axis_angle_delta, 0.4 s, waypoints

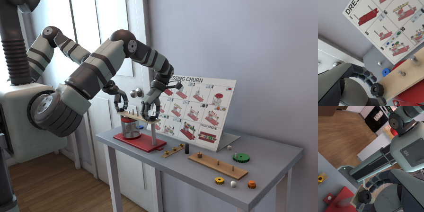R 472 -151 140, 0 1 -100, -99 11 0, 33, tips 12 16 104, 20 62 105, 5 62 105, -8 34 55. L 475 70 140, 0 0 -100, -98 -22 0, 33, tips 13 -16 104, 20 -62 105, 5 -62 105, -8 -34 55. Base. Camera -184 -902 469, 66 70 -27, 72 -69 -7

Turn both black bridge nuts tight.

right position: 0.0 0.1 -0.2; rotation: -0.02 0.02 1.00 16.1; gripper: 2.3; thumb: 0.0 0.2 0.0; index: 0.0 -0.8 0.0; middle: 0.0 -0.9 0.0; ring: 0.0 0.0 -0.1
left position: 0.0 0.0 -0.1; rotation: -0.02 -0.04 1.00 17.0; gripper: 2.0; thumb: 0.0 -0.5 0.0; index: 0.0 0.9 0.0; middle: 0.0 0.8 0.0; ring: 0.0 0.0 0.0
base: 0.0 0.0 0.0
